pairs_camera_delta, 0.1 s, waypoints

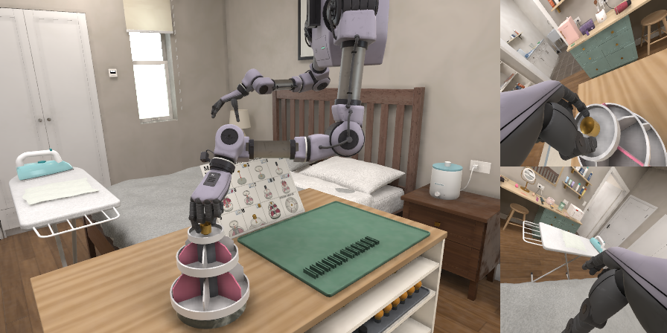R -114 -230 1609, -15 96 25, -99 -17 3, 96, tips 15 -12 123, 26 105 124, 5 106 125, -16 106 122, -40 102 103. L -109 147 865, 4 96 28, 50 -26 83, 20, tips 15 -22 124, 23 -71 126, 5 -44 74, -11 -40 66, -27 -38 60. Base. Camera 603, -4 -96 -26

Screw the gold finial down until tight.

R: position x=+0 y=+0 z=+0 rotation rx=-0.1 ry=-0.1 rz=-0.2 thumb thumb_x=+0 thumb_y=+0 thumb_z=+0 | L: position x=-1 y=-1 z=+1 rotation rx=-1.7 ry=-26.9 rz=-7.6 grip=+1 thumb thumb_x=+0 thumb_y=+0 thumb_z=+0 index index_x=+0 index_y=+1 index_z=+0 middle middle_x=+0 middle_y=+0 middle_z=+0 ring ring_x=+0 ring_y=+0 ring_z=+0 little little_x=+0 little_y=+0 little_z=+0 | base forward=+0 left=+0 turn_left=+0.0
